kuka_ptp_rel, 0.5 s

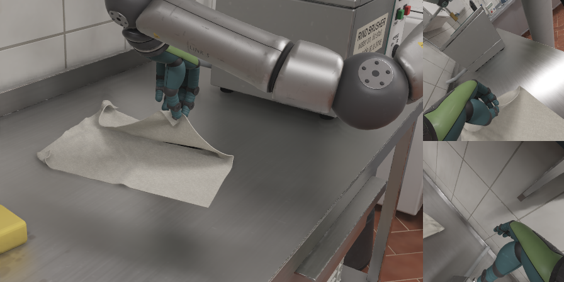R joints 98 16 -68 73 -120 93 -130, 663 -40 1239, 0 0 -100, 100 2 0, 96, tips 15 -12 123, 21 106 124, 4 106 125, -13 107 122, -28 104 102. L joints 52 39 -31 67 89 -104 -86, 565 309 955, 1 -3 -100, 23 97 -2, 0, tips 15 -44 123, 21 -58 125, 4 -56 125, -12 -53 122, -27 -55 109. Camera 288 1147 1313, 23 -88 -42, -96 -28 7

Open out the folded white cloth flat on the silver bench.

L: PTP_REL {A1 -2.16, A2 -1.42, A3 -3.63, A4 16.97, A5 3.39, A6 2.17, A7 11.53}
L: SET_thumb({thumb_x 0.8, thumb_y -1.3, thumb_z -0.4})
L: SET_index({index_x -0.5, index_y 1.3, index_z 0.2})
L: SET_middle({middle_x -0.1, middle_y 0.6, middle_z -0.9})
L: SET_ring({ring_x 0.0, ring_y 0.9, ring_z 0.0})
L: SET_little({little_x -0.1, little_y 1.0, little_z 0.0})
